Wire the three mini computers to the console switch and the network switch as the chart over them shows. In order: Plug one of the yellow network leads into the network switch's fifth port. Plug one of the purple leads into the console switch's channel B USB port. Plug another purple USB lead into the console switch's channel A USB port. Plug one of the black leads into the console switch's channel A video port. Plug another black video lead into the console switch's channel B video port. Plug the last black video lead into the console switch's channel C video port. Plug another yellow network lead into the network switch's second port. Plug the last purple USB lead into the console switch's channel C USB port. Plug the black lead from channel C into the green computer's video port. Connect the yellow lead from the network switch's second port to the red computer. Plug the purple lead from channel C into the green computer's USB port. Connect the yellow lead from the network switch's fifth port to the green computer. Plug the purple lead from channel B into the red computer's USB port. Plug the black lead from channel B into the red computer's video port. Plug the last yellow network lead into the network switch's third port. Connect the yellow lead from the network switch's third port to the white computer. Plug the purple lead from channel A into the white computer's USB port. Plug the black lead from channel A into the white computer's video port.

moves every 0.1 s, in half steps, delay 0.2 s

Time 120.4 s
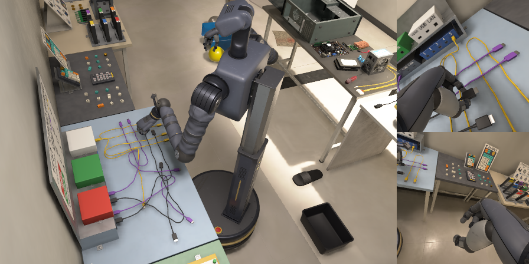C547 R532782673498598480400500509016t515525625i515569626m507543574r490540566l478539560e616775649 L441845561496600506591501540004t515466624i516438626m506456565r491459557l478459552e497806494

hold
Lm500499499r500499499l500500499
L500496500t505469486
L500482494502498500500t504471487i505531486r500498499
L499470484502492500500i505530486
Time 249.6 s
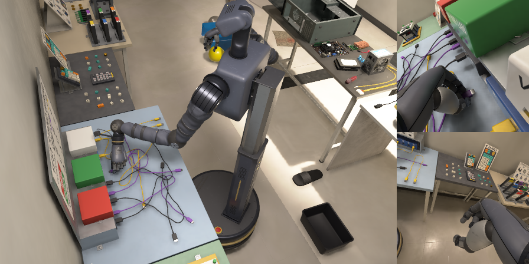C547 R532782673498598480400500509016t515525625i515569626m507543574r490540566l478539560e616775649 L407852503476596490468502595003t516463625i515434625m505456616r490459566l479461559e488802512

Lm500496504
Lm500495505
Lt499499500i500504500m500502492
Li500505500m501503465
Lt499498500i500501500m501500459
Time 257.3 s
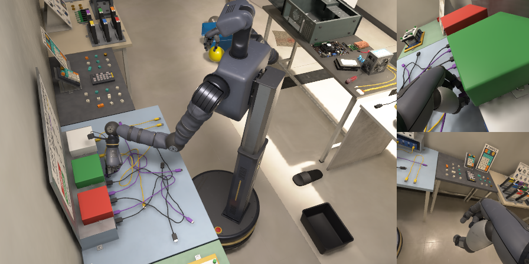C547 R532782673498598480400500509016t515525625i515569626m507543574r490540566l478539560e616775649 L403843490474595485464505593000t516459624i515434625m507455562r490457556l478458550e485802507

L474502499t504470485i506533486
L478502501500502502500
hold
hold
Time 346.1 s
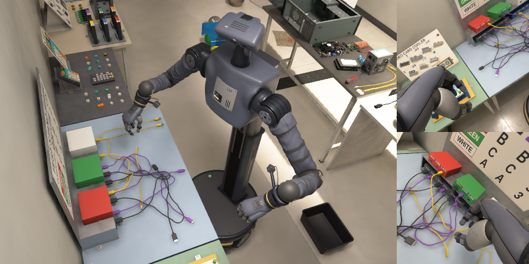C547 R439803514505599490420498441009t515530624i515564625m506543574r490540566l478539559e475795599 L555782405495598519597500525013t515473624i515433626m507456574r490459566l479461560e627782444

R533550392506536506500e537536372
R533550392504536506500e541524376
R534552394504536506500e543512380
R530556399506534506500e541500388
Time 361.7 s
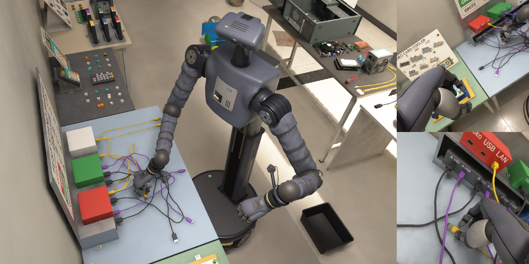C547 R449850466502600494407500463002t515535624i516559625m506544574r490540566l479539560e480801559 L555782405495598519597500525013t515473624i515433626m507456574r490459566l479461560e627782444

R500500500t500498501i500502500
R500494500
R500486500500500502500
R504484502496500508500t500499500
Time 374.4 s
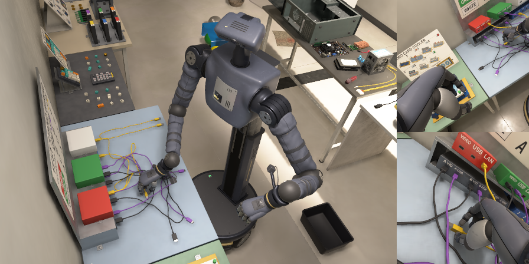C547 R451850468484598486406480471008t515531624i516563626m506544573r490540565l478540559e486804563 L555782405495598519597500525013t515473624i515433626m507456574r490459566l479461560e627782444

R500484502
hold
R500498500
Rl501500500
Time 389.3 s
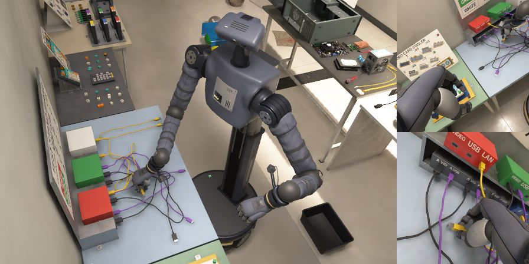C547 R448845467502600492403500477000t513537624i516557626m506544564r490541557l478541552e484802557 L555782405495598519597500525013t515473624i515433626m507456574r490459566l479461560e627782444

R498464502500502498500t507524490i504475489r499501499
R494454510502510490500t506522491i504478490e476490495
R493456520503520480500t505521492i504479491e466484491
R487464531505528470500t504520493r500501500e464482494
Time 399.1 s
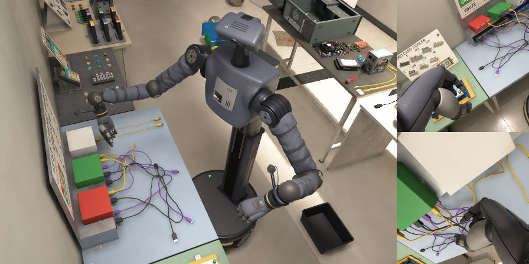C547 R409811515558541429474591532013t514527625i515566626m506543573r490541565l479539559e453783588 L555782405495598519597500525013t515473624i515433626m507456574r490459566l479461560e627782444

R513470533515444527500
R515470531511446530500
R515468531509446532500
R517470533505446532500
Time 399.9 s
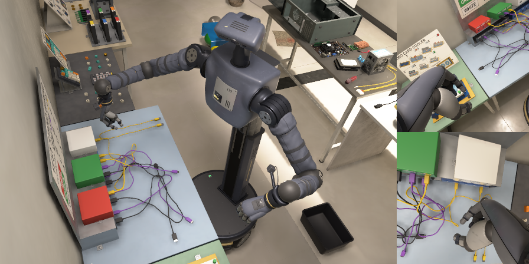C547 R416800532562578491421562499012t515527625i515566626m506543574r490540566l479539559e447768604 L555782405495598519597500525013t515473624i515433626m507456574r490459566l479461560e627782444

R520472537489448528500
R520472539485450527500
R522472539483450525500
R522474535481452523500e549474570
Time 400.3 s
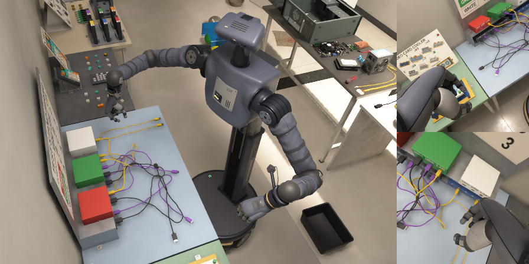C547 R420794541543590505417542463012t515527625i515566626m506543574r490540566l479539559e451759620 L555782405495598519597500525013t515473624i515433626m507456574r490459566l479461560e627782444

R519476533479454521500e560514549
R518478535479454517500e570542539
R516474541477452515500e573556525
R514476541477456513500e567556515
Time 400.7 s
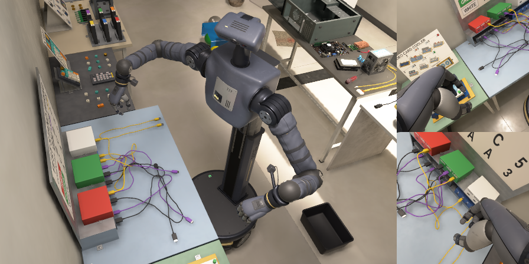C547 R423789548526597503431521430012t515527625i515566626m506543574r490540566l479539559e464759632 L555782405495598519597500525013t515473624i515433626m507456574r490459566l479461560e627782444

R514480535478462511500
R511484528482468507500
R507488520486476505500
R503494512492486502500
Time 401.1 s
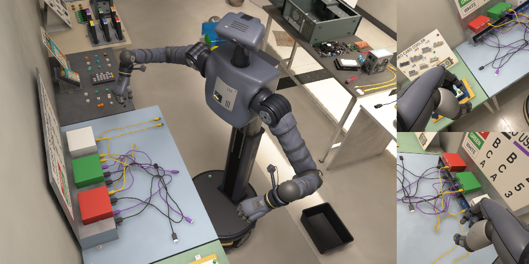C547 R426784556517598493453502412012t515527625i515566626m506543574r490540566l479539559e476769634 L555782406495598519597500525013t515473624i515433626m507456574r490459566l479461560e627782444

R500498504498494500500
hold
hold
hold
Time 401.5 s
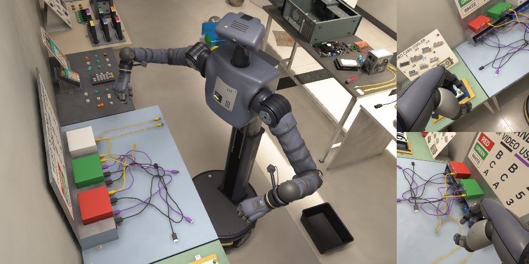C547 R426783557517598491459498409012t515527625i515566626m506543574r490540566l479539559e478770634 L555782405495598519597500525013t515473624i515433626m507456574r490459566l479461560e627782444

B500500496
B500500485
B500500470
R500500504 B500500457
L496498502 B500500446
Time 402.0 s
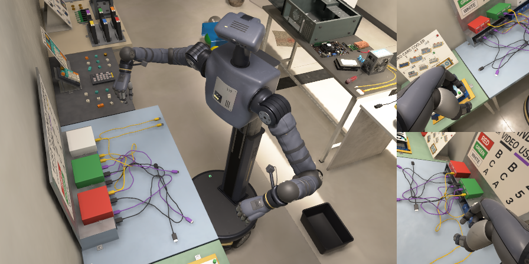C547 R427783560517598491457499410012t515527625i515566626m506543574r490540566l479539559e481770637 L551783405496598519597500522013t515473624i515433626m507456574r490459566l479461560e622782441

B500500437
L498500500 B500500431
R502500502 B500500427
B500500425
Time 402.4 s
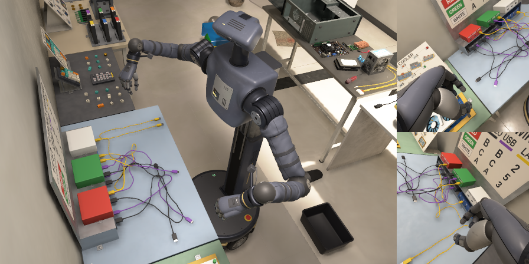C547 R432783583515598488442499418012t515527625i515566626m506543574r490540566l479539559e500770650 L528782409499598520600500506013t515473624i515433626m507456574r490459566l479461560e603782431

B500500425
B500500429
B500500436
B500500445
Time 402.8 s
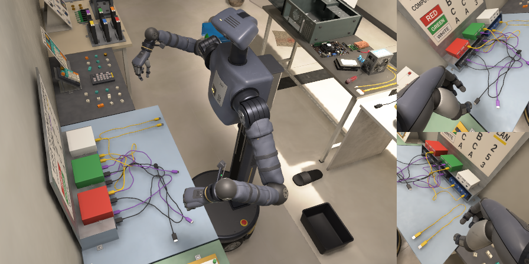C547 R443783608512598485427499431012t515527625i515566626m506543574r490540566l479539559e520770658 L503782418503598519599500486013t515473624i515433626m507456574r490459566l479461560e584782426

R500500498 B500500456
B500500468
R498500498 L502500498 B500500481
hold
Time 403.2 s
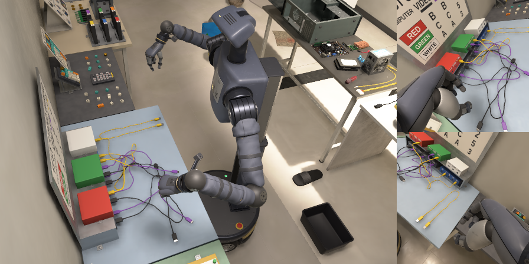C547 R456784627509598483417499445012t515527625i515566626m506543574r490540566l479539559e541770663 L483782430506598518595500469013t515473624i515433626m507456574r490459566l479461560e564782423

R498500498 L502500498
hold
hold
hold
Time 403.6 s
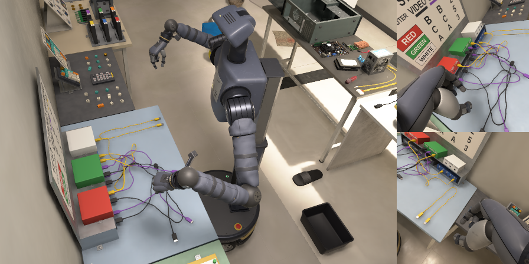C547 R459784630509598483415499448012t515527625i515566626m506543574r490540566l479539559e544770664 L479782432507598518594500466013t515473624i515433626m507456574r490459566l479461560e560782423

L499512518500510500500t500502500i500499500
L498528538498520500500
L496542558496530502500
L497552572496536502500
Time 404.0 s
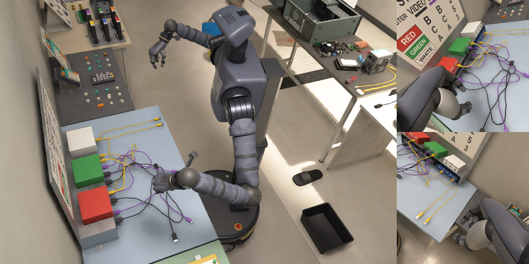C547 R459784630509598483415499448012t515527625i515566626m506543574r490540566l479539559e544770664 L479783434507598518593500463013t515473624i515433626m507456574r490459566l479461560e560782423

L498564588496546502500
L496572602498552504500
L495576608498556504500e477526525
L495576608496556504500e467528527
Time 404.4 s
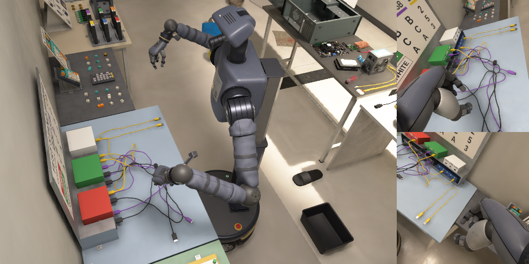C547 R459784630509598483415499448012t515527625i515566626m506543574r490540566l479539559e544770664 L479797451511599512576499436015t515475624i515432626m507456574r490459566l479461560e559786427

L495576610498556506500e461528530
L497578610498556506500e457530534
L497578608498556506500e452532540
L496576606500554506500e450532546
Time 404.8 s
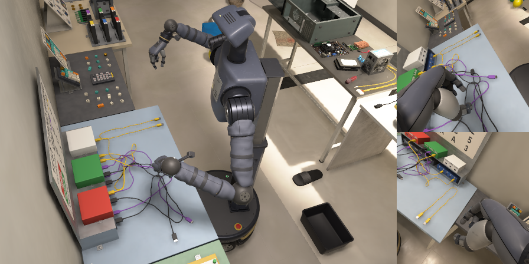C547 R459784630509598483415499448012t515527625i515566626m506543574r490540566l479539559e544770664 L478814475511599505543500410015t515475624i515432626m507456574r490459566l479461560e551792434

L496576596500550506500e454528548
L497576582500544506500
L498572556500530504500
L499566532502516502500
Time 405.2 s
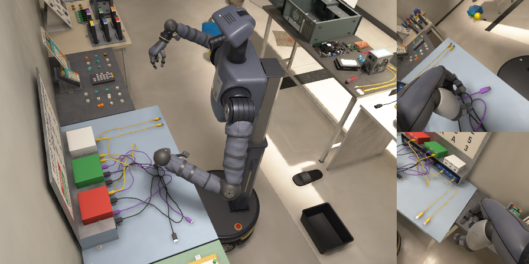C547 R459784630509598483415499448012t515527625i515566626m506543574r490540566l479539559e544770664 L477831497508600500505499400015t515475624i515432626m507456574r490459566l479461560e541798444

L501552512
L500538504
L500520500
hold
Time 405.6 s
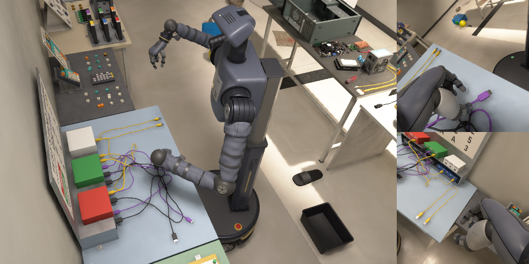C547 R459784630509598483415499448012t515527625i515566626m506543574r490540566l479539559e544770664 L477844503507600500494500400015t515475624i515432626m507456574r490459566l479461560e540800448

hold
L510502498500498500500
L518506495500494500500
L522510495500490500500
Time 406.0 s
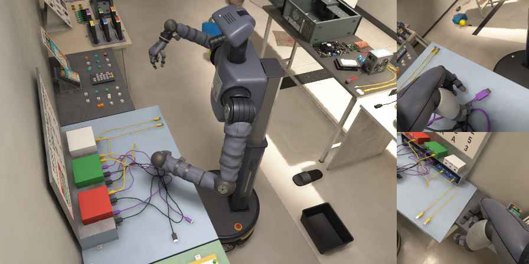C547 R459784630509598483415499448012t515527625i515566626m506543574r490540566l479539559e544770664 L477845503507600500494500400015t515475624i515432626m507456574r490459566l479461560e541800447

L522514495498490502500
L518516495498492502500
L510520498500494500500
L504520500
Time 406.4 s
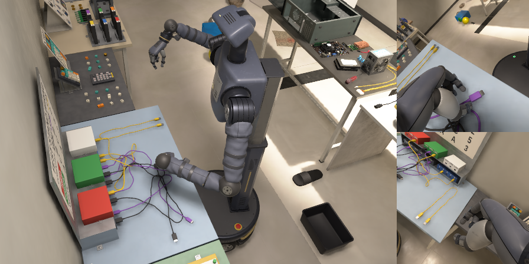C547 R459784630509598483415499448012t515527625i515566626m506543574r490540566l479539559e544770664 L482848502506600500501500400015t515475624i515432626m507456574r490459566l479461560e547800446

L502518500
L500516500
L500516500
hold
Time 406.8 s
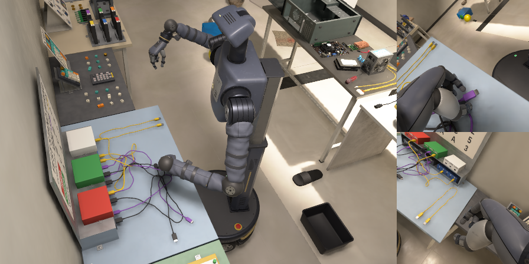C547 R459784630509598483415499448012t515527625i515566626m506543574r490540566l479539559e544770664 L483852502507600500502500400015t515475624i515432626m507456574r490459566l479461560e548800447

Li499498500
hold
Li499497500
Lt500496500i499502500
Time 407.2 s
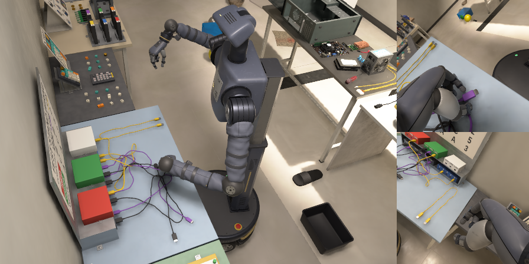C547 R459784630509598483415499448012t515527625i515566626m506543574r490540566l479539559e544770664 L483852502506600500503500400015t515475624i516434625m507456574r490459566l479461560e548800447

Lt500495500i499503500
Li500503500
Lt500494500i500504500
Li500505500
Lt500493499
L502512500t500492499i501505500
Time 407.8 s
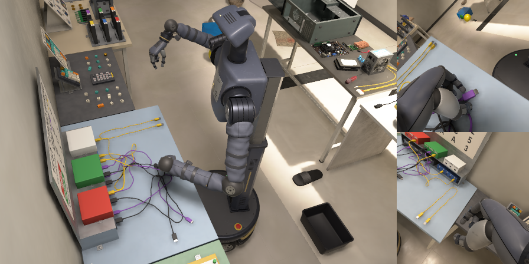C547 R459784630509598483415499448012t515527625i515566626m506543574r490540566l479539559e544770664 L483852502506600500503500400012t515474625i515435625m507456574r490459566l479461560e548800447

Li501506500
Lt500495500
Lt500495498i501505498r500500499
Lt502482493i503517493m500500498r500500497l500499498
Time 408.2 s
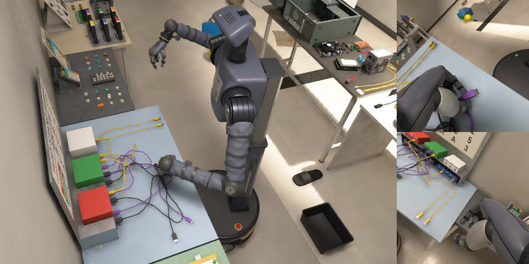C547 R459784630509598483415499448012t515527625i515566626m506543574r490540566l479539559e544770664 L482852503506600501503500400005t515468625i516440626m507456574r490459566l479461560e548800447

Lt503471487i505528486m500500497l501500497
L502510496t504469486i506531484m500500497r500500497l501500497
L504502496m500500497r500500497l501499497
L504492496m500500497r500500497l501500497
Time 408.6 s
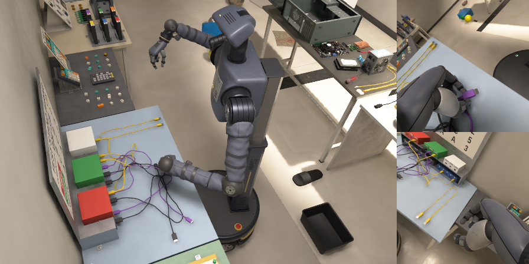C547 R459784630509598483415499448012t515527625i515566626m506543574r490540566l479539559e544770664 L482852503506600501503501400001t515465623i516440625m507456572r490459564l479461558e548800447

L502484496m500500497r500500497l500500498e502500502
L500476498m500500497r500500497l500500498
L500470502
L498470502m500500497r500499497l500499498
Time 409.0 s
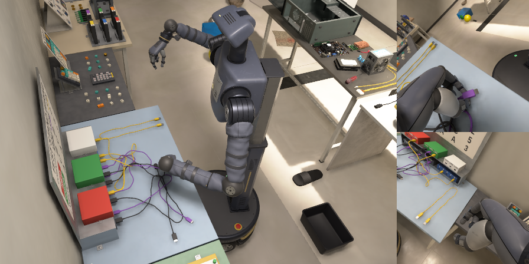C547 R459784630509598483415499448012t515527625i515566626m506543574r490540566l479539559e544770664 L483850502507600500503500400001t515465624i516441625m507456568r490460560l479461555e549800447

L498480500
Lm500500497l500499498
Lm500499498r499499499
hold
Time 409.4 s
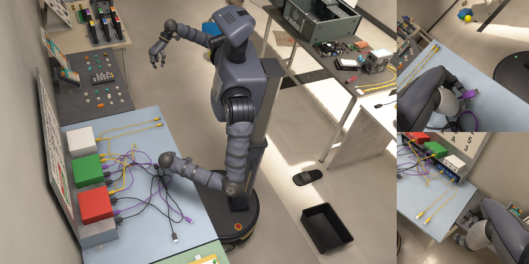C547 R459784630509598483415499448012t515527625i515566626m506543574r490540566l479539559e544770664 L483845502507600500503500400001t515465624i516441625m507456565r490459557l479460552e548800446

L500496500t504473488i505528486m500499499r499499499l500499499
L500482498500498502500t503477490i504525489r500499499
L498466494498492502500t503479492i504522491
L493466488496478500500t503482493i503520492
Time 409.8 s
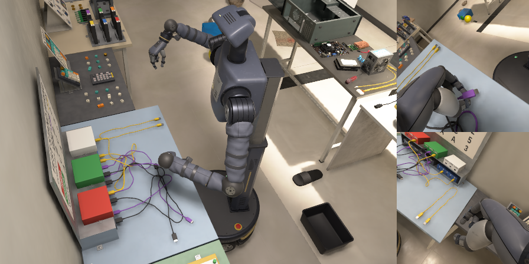C547 R459784630509598483415499448012t515527625i515566626m506543574r490540566l479539559e544770664 L483844502507600500503500400002t515465624i516441625m507455563r490458556l478459551e548800446

L487472483492464500500t503483494i502519492
L483476475488454501500t502484495i502518493
L479476471488446501500t502485495e525506513
L477476467486440499500i502517494e521510521
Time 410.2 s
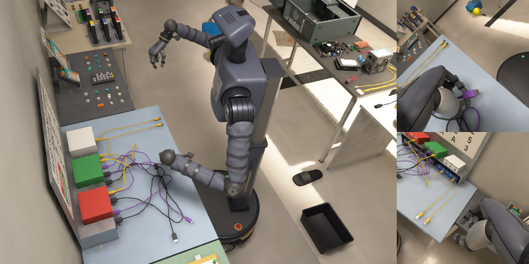C547 R459784630509598483415499448012t515527625i515566626m506543574r490540566l479539559e544770664 L481837499506600497522495403003t515465624i518440625m507455563r490457556l478458551e552799445

L477476467486438497500i502516494e513512523
L475476467486440497500t502485495e503512526
L475476467486440495500
L475476467488438493500
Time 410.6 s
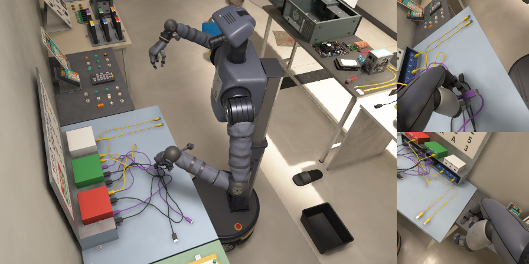C547 R459784630509598483415499448012t515527625i515566626m506543574r490540566l479539559e544770664 L476832492510599491562486423003t515466624i516440625m507455563r490457556l478458551e554801450

L474478465492436492500
L474478463494438492500
L474480463496438494500
L474482463498438496500
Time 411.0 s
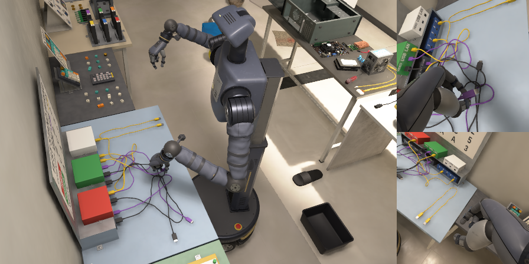C547 R459784630509598483415499448012t515527625i515566626m506543574r490540566l479539559e544770664 L470827484521597491589477460003t515466624i516440625m507455563r490457556l478458551e550804456

L476482461500436496500
L476484461502436498500e478510539
L476486463504438502500e481504523
L478488463504438506500e486500503
